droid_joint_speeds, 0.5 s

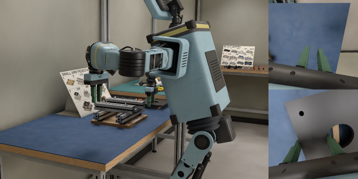R joints 101 76 -113 117 -107 63 44, 360 -390 27, 0 1 -100, 3 -100 -1, 64. L joints 114 94 -92 134 92 -93 26, 302 414 212, 0 0 -100, 23 97 0, 22. Torso joints 466. Base. Camera -474 1698 525, 41 -89 -17, -91 -42 1

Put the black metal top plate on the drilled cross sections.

[0.24, -0.18, 0.06, 0.26, 0.14, 0.29, -0.32, 0.51, -0.01, -0.01, -0.01, -0.01, -0.01, 0.01, 0.00, 0.80, 0.003, 0.000, 0.000, 0.000]
